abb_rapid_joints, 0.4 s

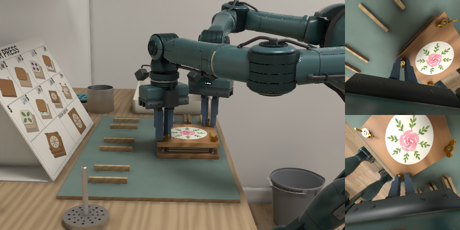R joints 98 24 -102 102 -84 80 8, 427 -56 67, 0 0 -100, 93 -38 0, 12. L joints 86 15 -86 69 -94 91 -7, 547 62 66, 0 0 -100, -87 -49 0, 12. Torso joints 311. Base. Camera 530 1041 392, 0 -96 -27, -100 0 2
T_ROB_R: MoveAbsJ [98.3,24.4,-102.0,101.9,-84.2,80.0,8.3], vmax, fine, tool0;
T_ROB_R: g_MoveTo 12.0;
T_ROB_L: MoveAbsJ [86.4,15.4,-86.4,69.2,-94.0,91.3,-6.7], vmax, fine, tool0;
T_ROB_L: g_MoveTo 12.0;
Set_torso [311.3];
Set_base [0.0,0.0,0.0];

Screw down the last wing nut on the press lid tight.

T_ROB_R: MoveAbsJ [98.4,24.7,-102.3,102.4,-84.3,79.6,24.7], vmax, fine, tool0;
T_ROB_R: g_MoveTo 0.0;
T_ROB_L: MoveAbsJ [86.6,15.8,-86.6,69.4,-93.7,91.2,-23.2], vmax, fine, tool0;
T_ROB_L: g_MoveTo 0.0;
Set_base [-0.1,0.0,0.0];
